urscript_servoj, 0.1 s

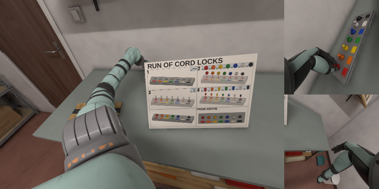R joints 104 82 -65 132 -129 103 -136, 429 -185 278, -1 0 -100, 100 0 -1, 81, tips 13 -10 103, 18 89 104, 3 90 105. L joints 11 65 27 63 82 -76 9, 422 719 44, 0 0 -100, -92 -38 0, 3, tips 13 -32 105, 20 -48 105, 6 -46 105. Torso joints 227. Base. Head 62 39. Camera 107 77 517, 26 68 -68, 88 -46 -13
servoj([1.8182, 1.4272, -1.1322, 2.3089, -2.2576, 1.7900, -2.3665]) # right
rq_move(0) # right
set_thumb([0.013, -0.010, 0.103]) # right
set_index([0.018, 0.089, 0.104]) # right
set_middle([0.003, 0.090, 0.105]) # right
servoj([0.1862, 1.1322, 0.4675, 1.0930, 1.4390, -1.3321, 0.1651]) # left
rq_move(246) # left
set_thumb([0.013, -0.032, 0.105]) # left
set_index([0.020, -0.048, 0.105]) # left
set_middle([0.006, -0.046, 0.105]) # left
set_torso([0.227])
set_base([0.000, 0.000, 0.0000])
set_head([1.0906, 0.6875])

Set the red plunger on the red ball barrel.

servoj([0.1866, 1.1321, 0.4673, 1.0921, 1.4392, -1.3322, 0.1643]) # left
rq_move(253) # left
set_thumb([0.013, -0.034, 0.104]) # left
set_index([0.019, -0.048, 0.105]) # left
set_middle([0.005, -0.046, 0.105]) # left
set_base([0.000, 0.000, -0.0001])
set_head([1.0890, 0.6871])
